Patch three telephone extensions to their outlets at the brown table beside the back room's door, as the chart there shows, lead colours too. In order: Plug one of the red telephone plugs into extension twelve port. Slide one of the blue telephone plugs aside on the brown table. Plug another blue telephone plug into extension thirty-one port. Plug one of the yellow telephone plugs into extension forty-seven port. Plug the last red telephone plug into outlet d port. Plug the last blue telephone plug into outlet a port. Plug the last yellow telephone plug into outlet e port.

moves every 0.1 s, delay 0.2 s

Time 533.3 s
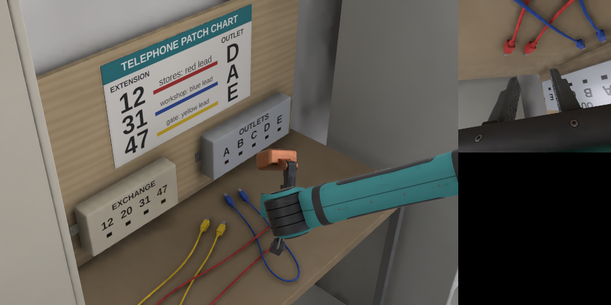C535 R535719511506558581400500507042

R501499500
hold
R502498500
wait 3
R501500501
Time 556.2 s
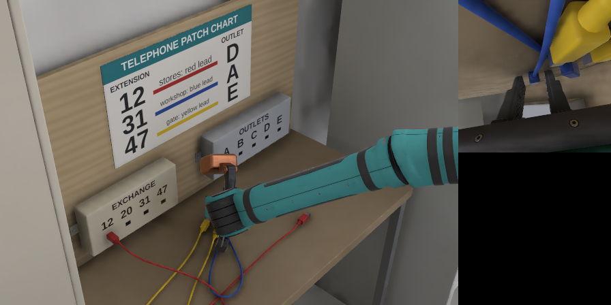C535 R504735530500558582400500500028

hold
hold
hold
R500488498498499502500
R499479497496498505500
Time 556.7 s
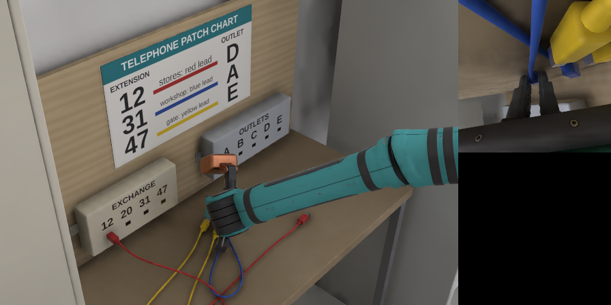C535 R504735530500558582400500500012

R497475493492496509500
R495479490489494513500
R491486486487493516500
R489489484486492518500
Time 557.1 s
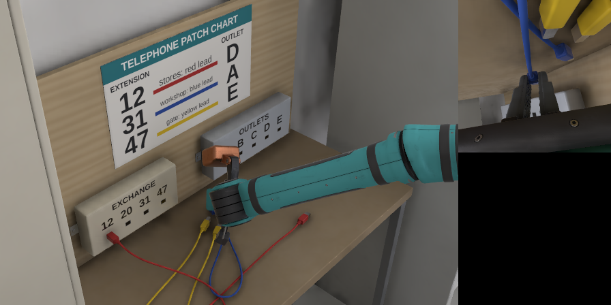C535 R503730529495562578400495498012

R488492482486492519500
R487492482486491520500
R486492481486492521500
R484491480487492521500
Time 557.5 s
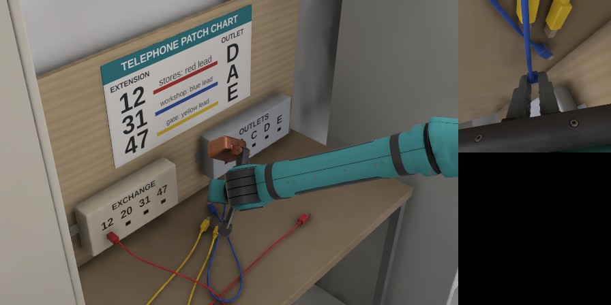C535 R499727523473571565404472491012

R483492480488492522500
R483492480489492522500
R482491482490492523500
R482491483491492523500
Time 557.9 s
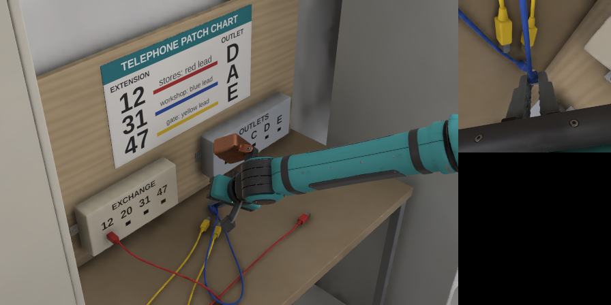C535 R493725516451570552415449489012

R482491485492492523500
R483491486493492523500
R484491486494492524500
R484491485494492524500
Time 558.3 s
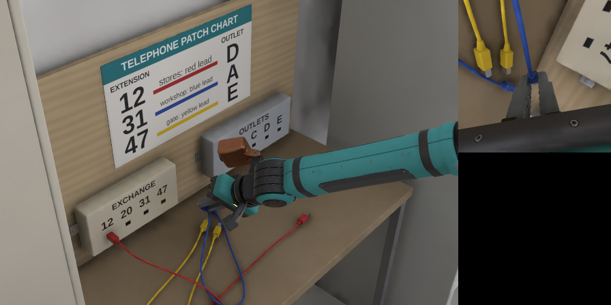C535 R487722511431560541431428488012

R485492482493491524500
R485493480492491523500
R485493479492491523500
R486492480492492523500
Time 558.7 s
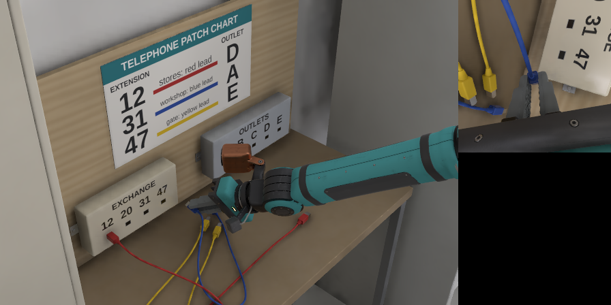C535 R482720506414542530454412489012

R486491482492493523500
R487491484492493523500
R486492487493495522500
R486493490494496520500
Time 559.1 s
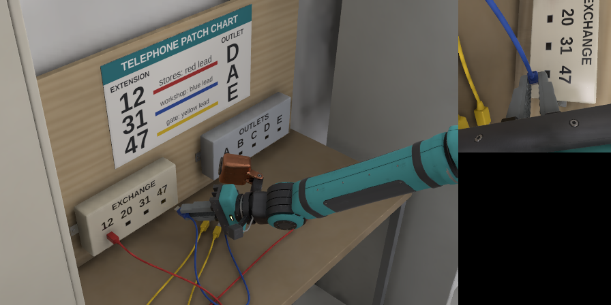C535 R477718501405523520475403493012

R483495495496498516500
R482497498497499512500
R486498500
hold
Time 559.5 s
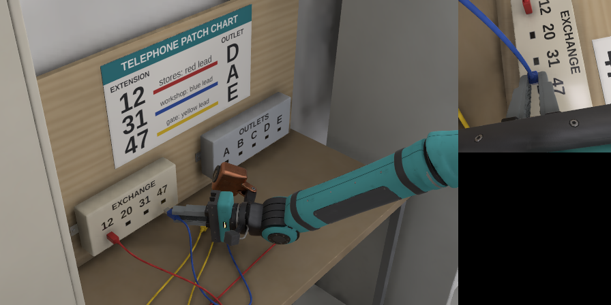C535 R471716498401503515497400500012

hold
hold
hold
hold
R499499498
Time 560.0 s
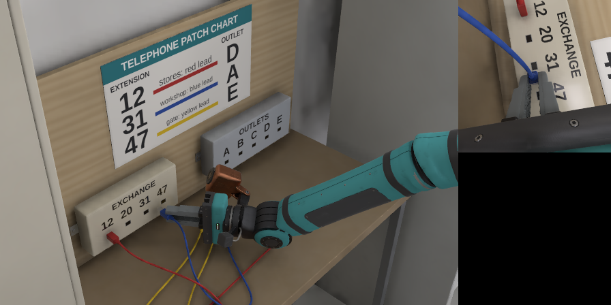C535 R469716498401500515500400500012

R498499496
R496499494
R496498494
R496498494
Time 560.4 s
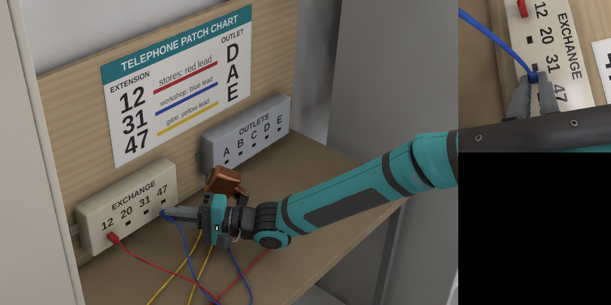C535 R468716497401500515500400500012

R496498495
R496498495
R495499495
R495499495
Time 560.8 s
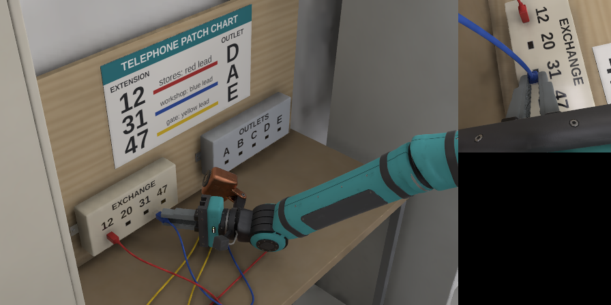C535 R466716495401500515500400500012

R494499496
R495498497
R496498500
R497498502
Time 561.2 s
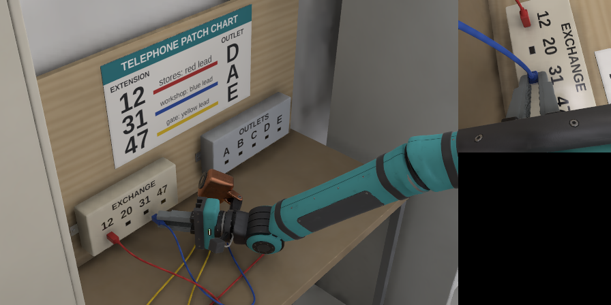C535 R464716494401500515500400500012

R497498504
R496498504
R496498505
R495498505
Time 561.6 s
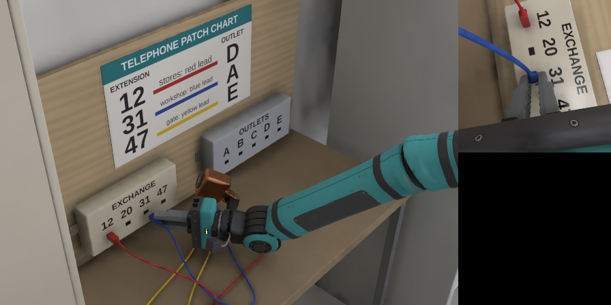C535 R463716495401500515500400500012

R496499505
R495499505
R495499505
R494499505
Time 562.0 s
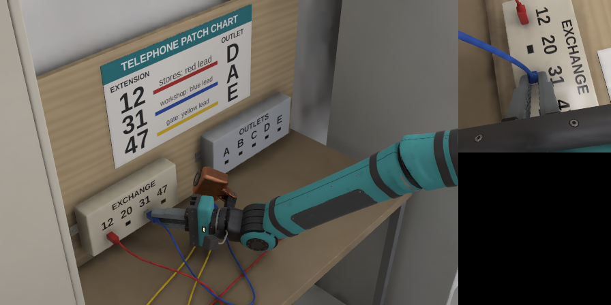C535 R462716496401500515500400500012

R495499505500500500500
R494499506
R493499506
R494499505
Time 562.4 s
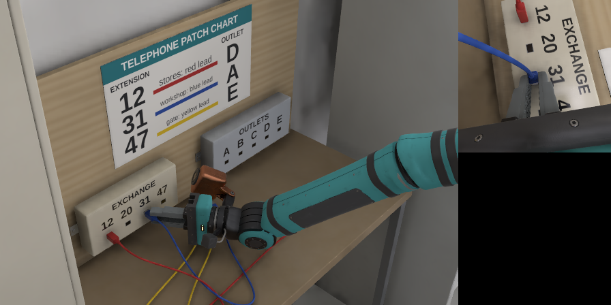C535 R461716497401500514500400500012

R501498500
R501499499500501500500
hold
hold
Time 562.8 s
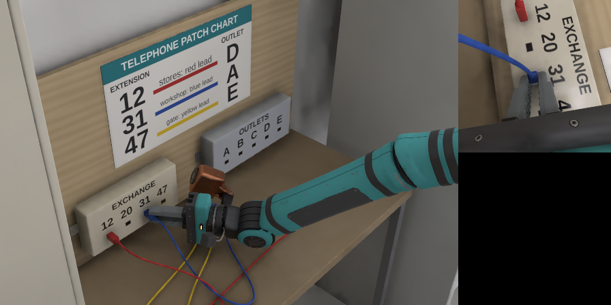C535 R460716498401500514500400500012

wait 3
R502499499
hold
hold
R502499499500500500516
hold
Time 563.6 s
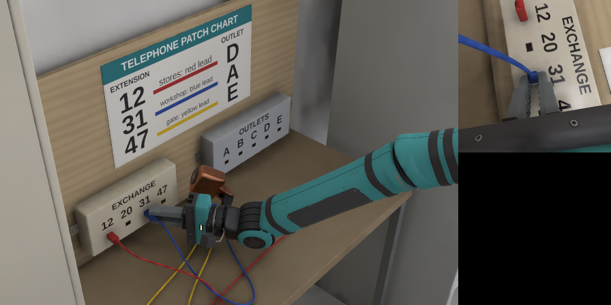C535 R460716498401500514500400500012

hold
hold
R503498499
R513498497500500498500
R524498495501500495500
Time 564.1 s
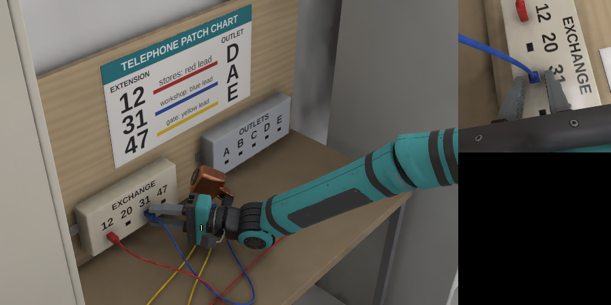C535 R460716497401500514500400500028

R529498493503500490503
R527498492505500485500
R521498495507501481500
R516498498509503478500
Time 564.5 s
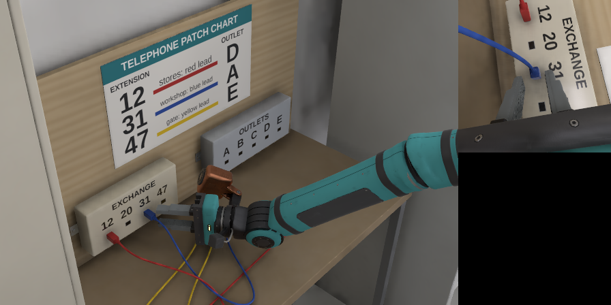C535 R466716496401504514496400499031

R512497501509504477500
R511497502510505477500
R511497503509506477500
R513497503510507478500
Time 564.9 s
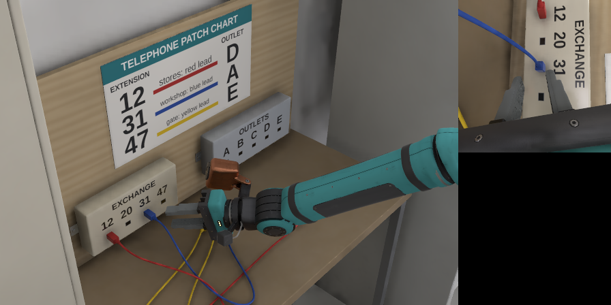C535 R471716495405524518474404491031

R513498501509507478500
R514499498509506477500
R514500496508506477500
R514500495509506477500
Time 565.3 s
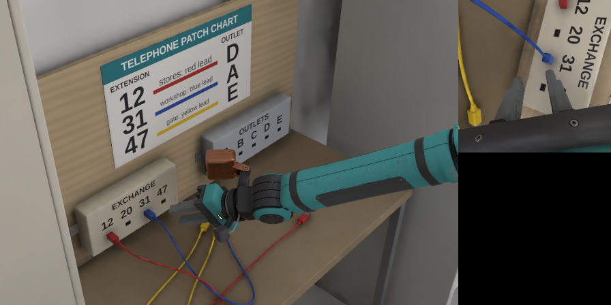C535 R475716496417547529447417483031

R514501495509506478500
R514500496510506478500
R514499498511507479500
R514497500513507480500
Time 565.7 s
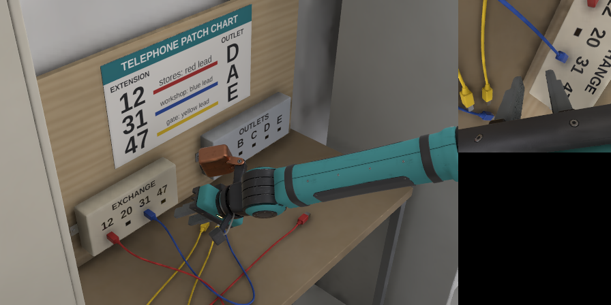C535 R479717495433563539427435480031

R513497501514508481500
R513497502515508481500
R513498501515508481500
R512499501515508481500
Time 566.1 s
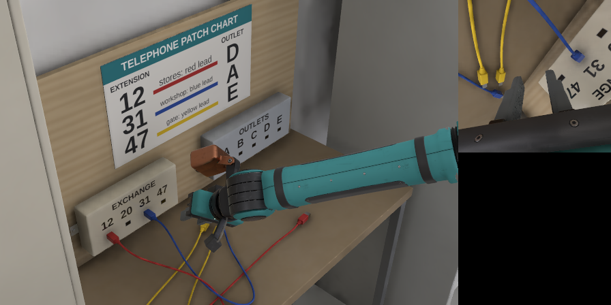C535 R483716495452570553413456478031

R512499500515508482500
R512499500515508483500
R511500500515507484500
R510500500514506486500
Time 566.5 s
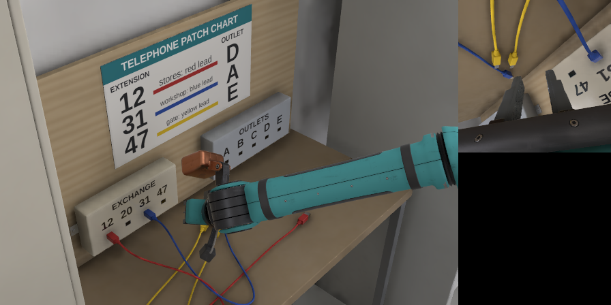C535 R487716495472567568404479481031

R508503502511505489500
R506506504508504492500
R504506504505503495500
hold
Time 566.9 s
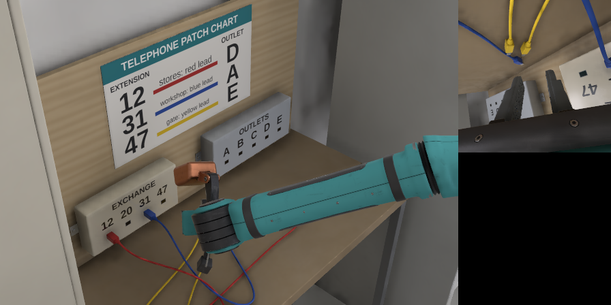C535 R490717495486560579401496485031

hold
hold
hold
R499508509
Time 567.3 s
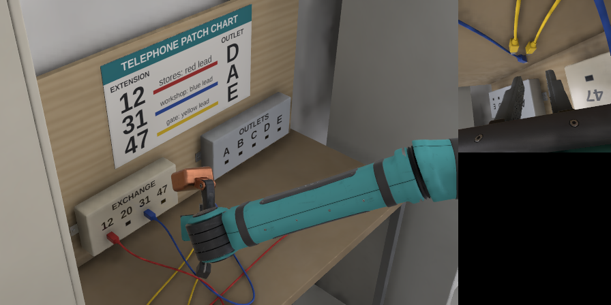C535 R490719496490558581401500487031

R497518518499499500500
R496528527
R496531530
R497529527
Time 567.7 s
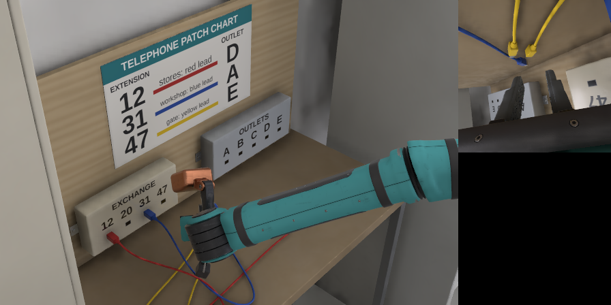C535 R489724501489558581401500487031

R498525522
R499518516
R500512511
hold
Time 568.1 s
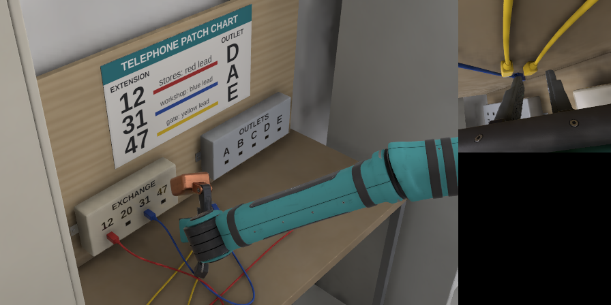C535 R488733509489558580401500487031

hold
hold
R501499500500500500469
hold
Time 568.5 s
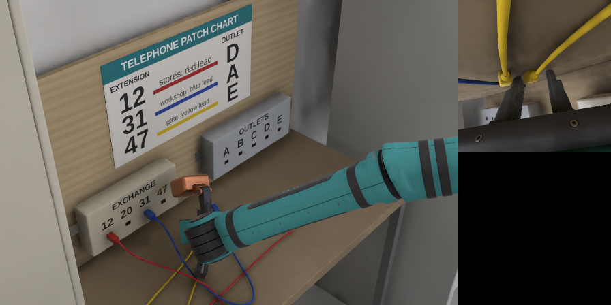C535 R488734510489558580401500486031

hold
hold
hold
hold
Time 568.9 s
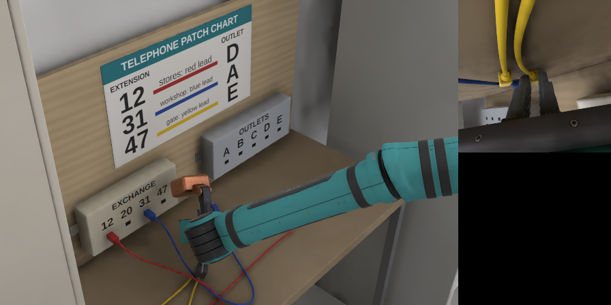C535 R488735510489558580401500486012

R501488500498499502500
R501479500496498504500
R501475500492496508500
R501480499489494511500
R500486499486493515500
R499490497485493517500
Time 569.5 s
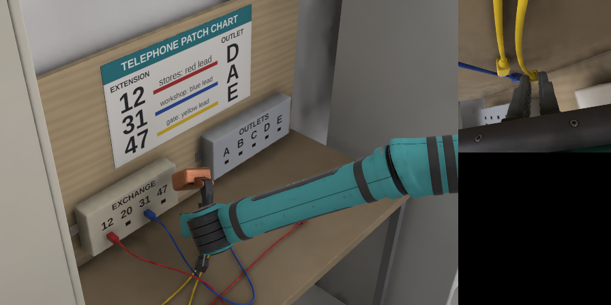C535 R488729510484562577401495484012

R498491497485493519500
R497492495486492519500
R497492496487492520500
R498493495488493520500
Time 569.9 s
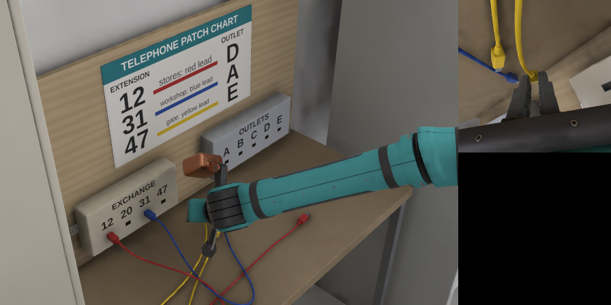C535 R487727509467569564406474479012

R498492496488493521500
R497492496489493521500
R497492498489493521500
R497492499490493521500
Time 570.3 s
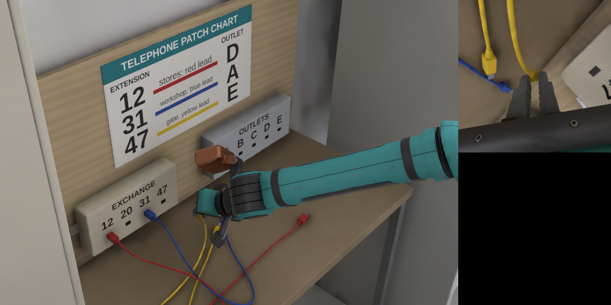C535 R486725508446567551416450477012

R497491501490493522500
R498490501491493522500
R498490501491493522500
R498491499491493522500
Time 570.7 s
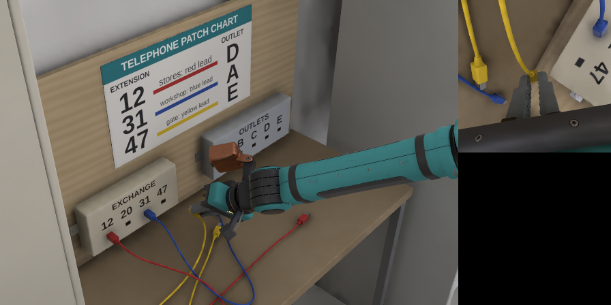C535 R484723508428558539432430478012

R498492498490493522500
R498492496490493521500
R499492495490493521500
R499492493490493522500
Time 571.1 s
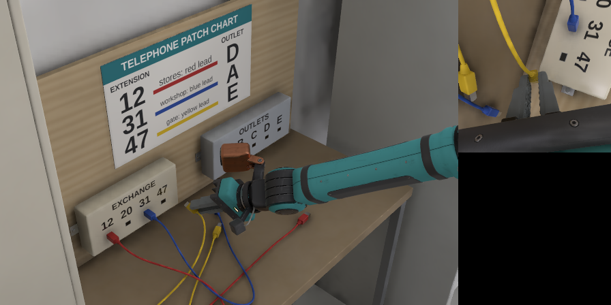C535 R483720508413542528453414483012

R499492494490494522500
R499491496490496522500
R497491499491497521500
R496492502492499519500
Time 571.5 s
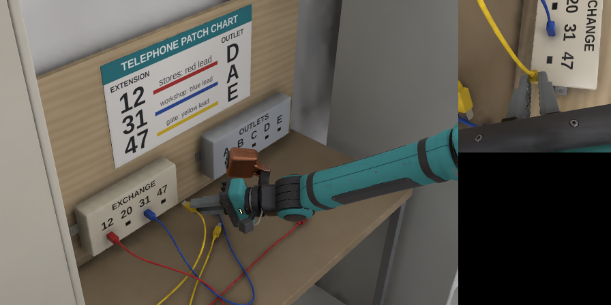C535 R483718506405525518473404489012

R491495504494500515500
R487498504496500511500
R488499503498500507500
hold
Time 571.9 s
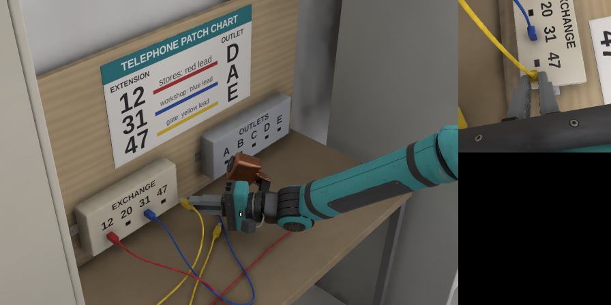C535 R480716506401504515496400499012

hold
hold
hold
hold
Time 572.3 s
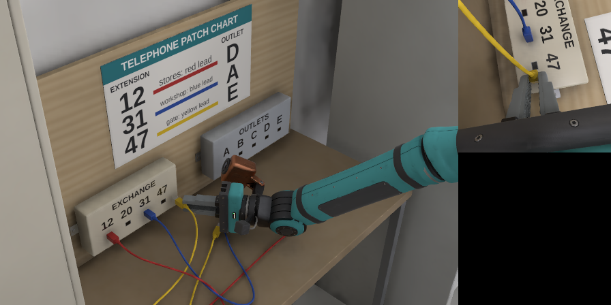C535 R478716507401500515500400500012

hold
hold
R502498499
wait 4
R500498499
R499498497
R497498495
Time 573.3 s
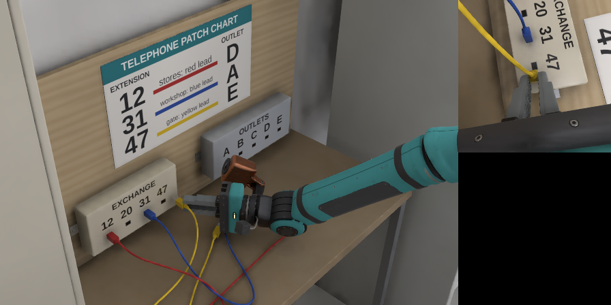C535 R478716507401500515500400500012

R496499494
R496499494
R495499494
R495498495
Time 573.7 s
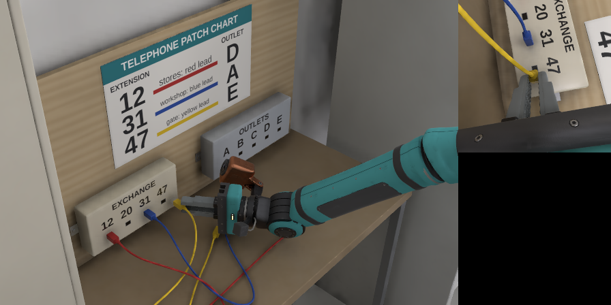C535 R476716505401500515500400500012

R495498495
R495498496
R495498497
R496498499
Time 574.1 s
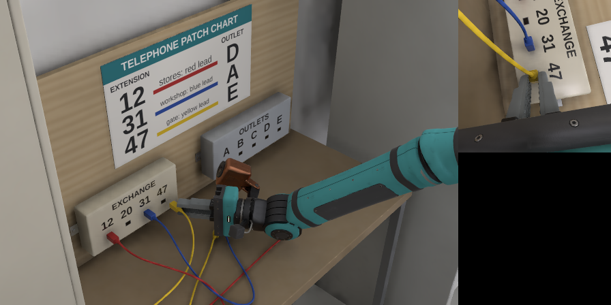C535 R475716504401500515500400500012

R496499500
R497499502
R496499504
R496499505
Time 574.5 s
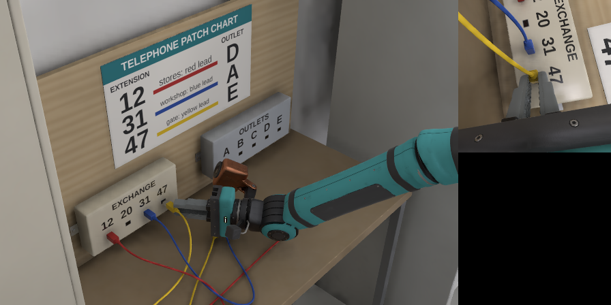C535 R473716504401500515500400500012

R496499505
R496498505
R495498506
R494498506
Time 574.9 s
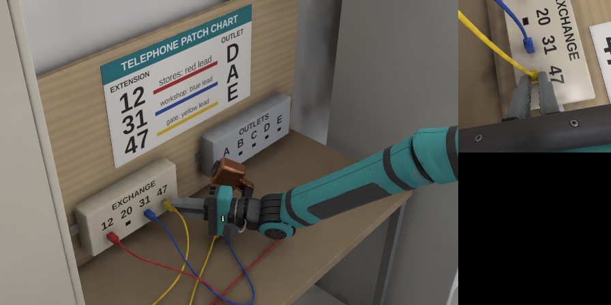C535 R471716505401500514500400500012

R494498506
R494498506
R493498507
R494498506
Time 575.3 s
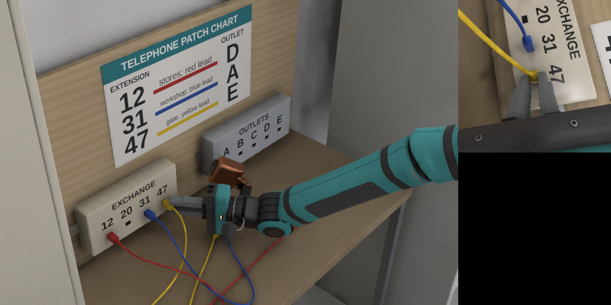C535 R470716506401500514500400500012

R493498507
R501499500500501500500
hold
hold
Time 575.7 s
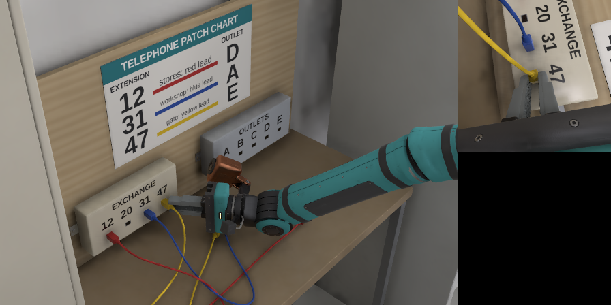C535 R470716506401500513500400500012

hold
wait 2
R501498499500502500500
R502498499
hold
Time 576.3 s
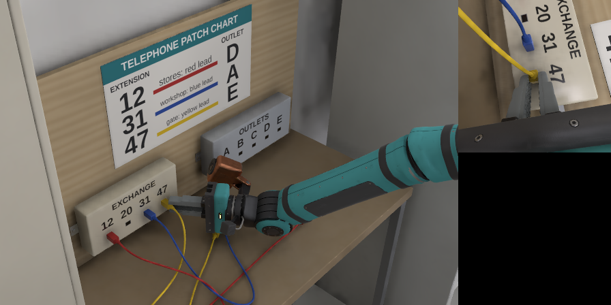C535 R470716506401500513500400500012

hold
R502498499
hold
hold
R502498499500500500516
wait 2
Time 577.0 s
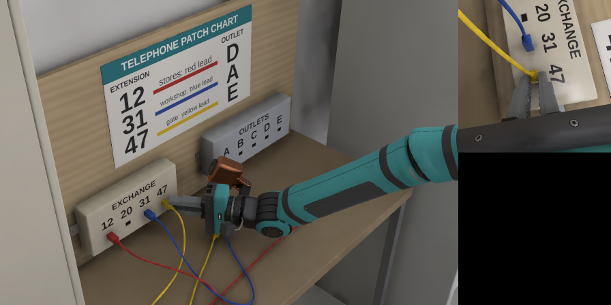C535 R470716506401500515500400500012

hold
R508499499500500499511
R519498497500500498500
R531498495501501494500
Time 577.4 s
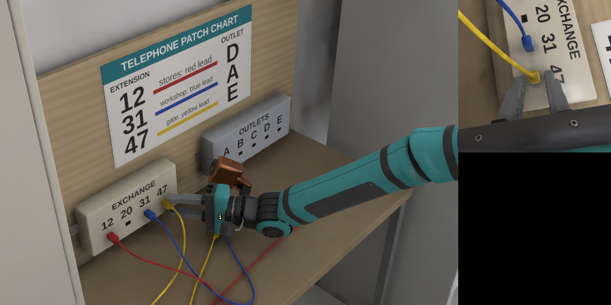C535 R470716506401500515500400500037

R538498493503503488500
R539500493504504483500
R536500495505506479500
R533501498505507478500
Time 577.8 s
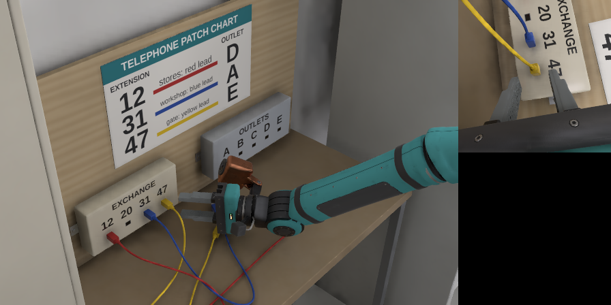C535 R479716505402508517492400498039

R530500501505508477500
R530499502505509478500
R531498503505509478500
R532498502505510478500
